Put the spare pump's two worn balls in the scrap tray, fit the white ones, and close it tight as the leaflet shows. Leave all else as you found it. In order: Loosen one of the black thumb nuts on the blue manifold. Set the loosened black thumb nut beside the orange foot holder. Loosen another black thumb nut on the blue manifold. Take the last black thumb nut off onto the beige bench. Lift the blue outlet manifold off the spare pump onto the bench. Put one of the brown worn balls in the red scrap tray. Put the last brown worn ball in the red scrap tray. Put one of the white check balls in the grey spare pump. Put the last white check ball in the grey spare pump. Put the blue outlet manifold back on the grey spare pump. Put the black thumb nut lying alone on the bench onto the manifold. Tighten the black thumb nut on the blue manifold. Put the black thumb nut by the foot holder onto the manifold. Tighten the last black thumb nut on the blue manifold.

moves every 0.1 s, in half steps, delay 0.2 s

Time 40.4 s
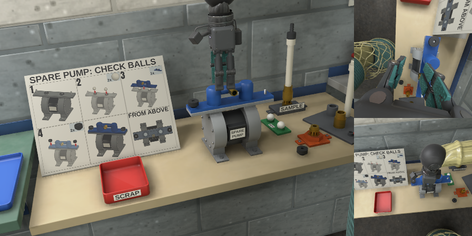C527 R523588484501600499499501600046e640518496

R432520530502528501500
R450516524502522501500
R469512515501514502500
R488506507501506502500
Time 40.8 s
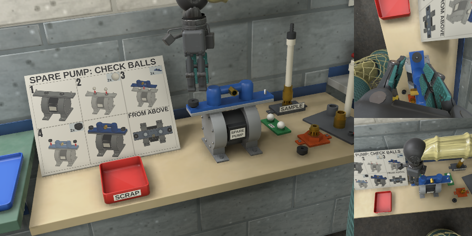C527 R508591490501600499521501598046e627520493

R497502503
hold
hold
R500500500
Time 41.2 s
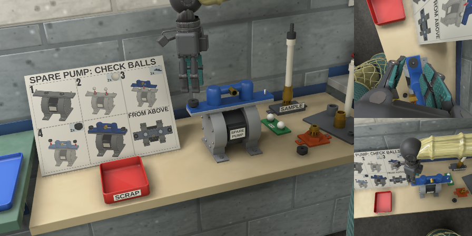C527 R507592491500600500524500597046e625521493

hold
hold
R500518500500500500492
R500536500
